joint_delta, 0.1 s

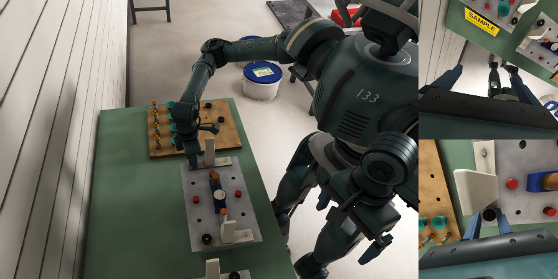R joints 63 48 -76 101 -104 89 -122, 430 -220 98, -9 2 -100, 11 99 1, 33. L joints 106 68 -77 129 -67 107 -115, 314 260 354, 0 0 -100, 0 -100 0, 110. Torso joints 487. Base. Camera 675 424 902, -30 -63 -72, -91 41 2

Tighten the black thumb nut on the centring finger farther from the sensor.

R510475501462497506490499 L501502501502501500501500 B500500500
